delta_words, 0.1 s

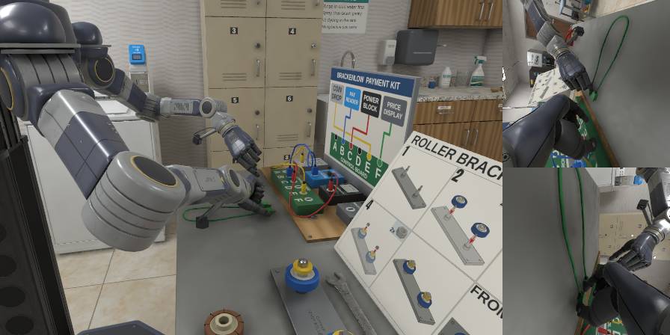R 34 411 784, 70 65 28, -33 -5 94, 12, tips 15 27 124, 16 66 124, 6 43 73, -10 40 65, -21 39 59. L 11 355 929, 62 78 8, -13 0 99, 19, tips 15 -23 125, 15 -70 125, 7 -44 74, -10 -41 66, -22 -39 60. Base. Camera 426, 0 35 94, 100 0 0

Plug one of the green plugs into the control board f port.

R down 6 tipaway 0 open 6t500496501i499504501m500500501r500500501l501500500 L right 0 open 1i500500500m500500500r500500500l501500499 B500500500
